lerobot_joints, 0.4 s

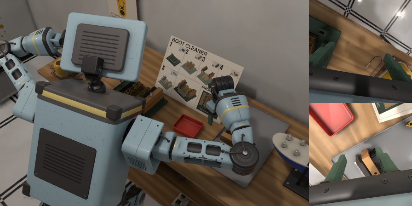R joints 136 85 -87 121 -82 100 -22, 402 -421 896, 2 1 -100, 86 -51 2, 65. L joints 153 68 -93 134 -66 99 -112, 359 281 947, -1 0 -100, 0 100 0, 110. Torso joints 289. Base. Camera -525 -587 1955, 62 31 -72, 43 -90 -3
{"right_j1.pos": 135.7, "right_j2.pos": 85.1, "right_j3.pos": -86.8, "right_j4.pos": 121.5, "right_j5.pos": -82.0, "right_j6.pos": 100.3, "right_j7.pos": -22.0, "right_grip.pos": 59, "left_j1.pos": 152.6, "left_j2.pos": 67.8, "left_j3.pos": -93.3, "left_j4.pos": 133.8, "left_j5.pos": -66.0, "left_j6.pos": 99.1, "left_j7.pos": -112.4, "left_grip.pos": 100, "t1.pos": 289.5, "forward.pos": 0.0, "left.pos": 0.0, "turn_left.pos": 0.0}

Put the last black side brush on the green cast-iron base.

{"right_j1.pos": 132.1, "right_j2.pos": 92.6, "right_j3.pos": -86.0, "right_j4.pos": 114.1, "right_j5.pos": -85.8, "right_j6.pos": 99.9, "right_j7.pos": -54.8, "right_grip.pos": 59, "left_j1.pos": 152.6, "left_j2.pos": 67.8, "left_j3.pos": -93.3, "left_j4.pos": 133.7, "left_j5.pos": -66.0, "left_j6.pos": 99.2, "left_j7.pos": -112.4, "left_grip.pos": 100, "t1.pos": 289.5, "forward.pos": 0.0, "left.pos": 0.0, "turn_left.pos": 0.0}
